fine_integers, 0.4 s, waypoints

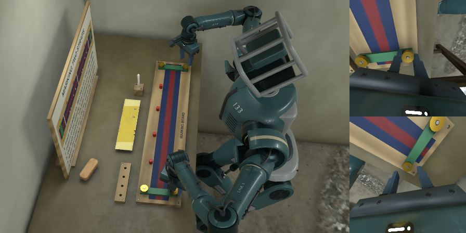R 277 -435 884, 0 0 -100, 64 -77 0, 46. L 328 234 845, 0 1 -100, -91 42 0, 29. Base. Camera 399 1006 2262, -4 -62 -78, -100 0 5
27692,-43511,88396,29494,10745,-43,4632,32829,23355,84546,-16942,26425,75,2875,0,0,0

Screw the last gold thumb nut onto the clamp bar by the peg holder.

27697,-43530,88361,29498,10746,-44,4632,32730,23376,84646,-11303,29330,32,1683,-7,-7,-1
